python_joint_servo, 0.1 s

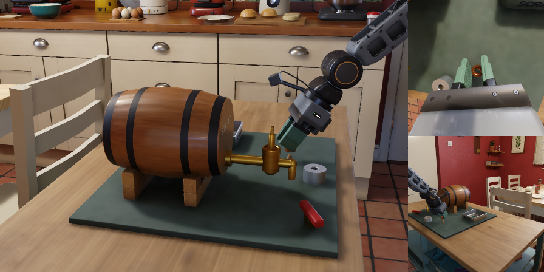R joints -12 9 122 0 15 1, 516 93 62, 55 11 -83, 18 -98 -1, 22. Torso joints 325. Camera 531 1060 438, 16 -92 -36, -99 -17 -1
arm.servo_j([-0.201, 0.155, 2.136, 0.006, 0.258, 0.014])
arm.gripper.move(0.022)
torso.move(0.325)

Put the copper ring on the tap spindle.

arm.servo_j([-0.214, 0.116, 2.105, -0.048, 0.329, 0.090])
arm.gripper.move(0.013)
